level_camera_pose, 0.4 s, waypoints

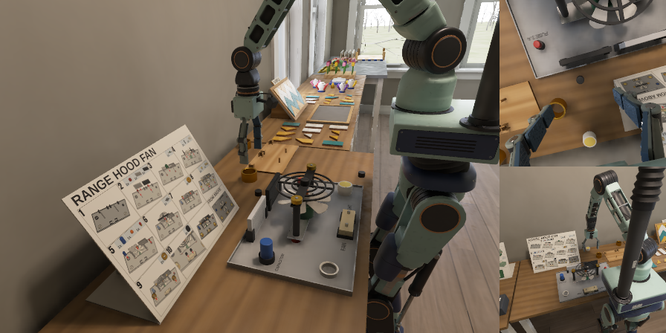R -14 381 890, 0 100 0, -36 0 -93, 110. Base. Camera 535, -2 44 90, 100 5 0
R496595473500600500464500407110 B500500500

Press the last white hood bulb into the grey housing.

R480601482500600500464500407070
